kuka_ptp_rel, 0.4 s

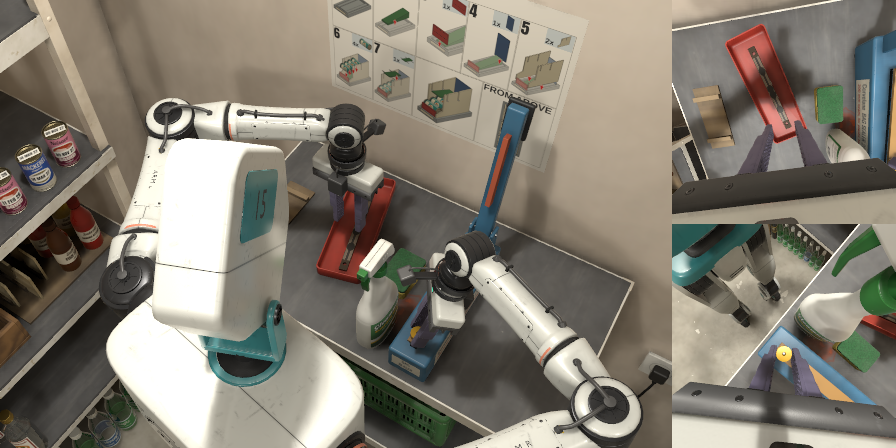R joints 95 31 -94 105 106 -80 -58, 387 -55 105, -16 19 -97, 76 65 0, 27. L joints 100 42 -95 95 98 -91 63, 485 202 130, 0 0 -100, 16 -99 0, 40. Torso joints 399. Camera -146 -395 1253, 43 43 -79, 67 -74 -4

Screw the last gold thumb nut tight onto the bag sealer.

R: PTP_REL {A1 4.57, A2 4.63, A3 -4.21, A4 12.13, A5 -9.68, A6 9.28, A7 53.97}
R: GRIP(18.7)
L: PTP_REL {A1 0.15, A2 -0.01, A3 0.07, A4 -0.04, A5 0.13, A6 -0.16, A7 -0.01}
SET_torso({t1 -1.5})
